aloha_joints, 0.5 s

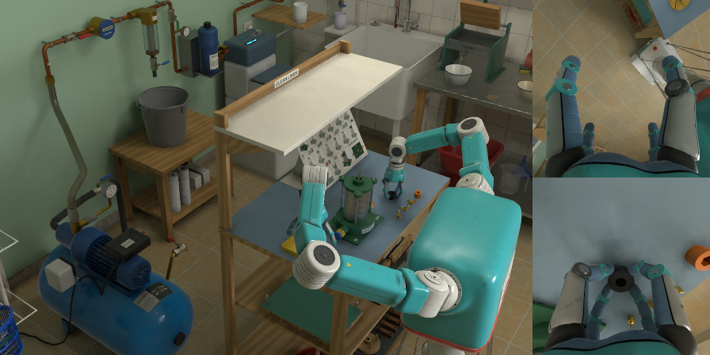R joints 60 96 -82 93 -79 63 32, 391 -570 28, 0 0 -100, -92 40 0, 33, tips 0 -22 123, 21 0 123, 0 24 123, -24 0 124. L joints 105 59 -67 102 -66 102 -20, 417 179 312, 0 0 -100, 0 -100 0, 126, tips 0 73 123, 73 0 123, 0 -73 123, -73 0 123. Torso joints 397. Base. Camera -155 1532 1486, 39 -74 -55, -88 -47 0
[1.834, 1.029, -1.178, 1.782, -1.146, 1.774, -0.356, 1.00, 0.000, 0.073, 0.123, 0.073, 0.000, 0.123, 0.000, -0.073, 0.123, -0.073, 0.000, 0.123, 1.041, 1.669, -1.428, 1.617, -1.385, 1.093, 0.553, 0.26, 0.000, -0.022, 0.123, 0.021, 0.000, 0.123, 0.000, 0.024, 0.123, -0.024, 0.000, 0.124, 0.397, 0.000, 0.000, 0.000]

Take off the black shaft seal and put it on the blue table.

[1.834, 1.030, -1.178, 1.782, -1.146, 1.774, -0.356, 1.00, 0.000, 0.073, 0.123, 0.073, 0.000, 0.123, 0.000, -0.073, 0.123, -0.073, 0.000, 0.123, 1.108, 1.730, -1.374, 1.661, -1.360, 1.213, 0.564, 0.51, 0.000, -0.039, 0.123, 0.039, 0.000, 0.123, 0.000, 0.040, 0.123, -0.040, 0.000, 0.123, 0.397, 0.000, 0.000, 0.000]
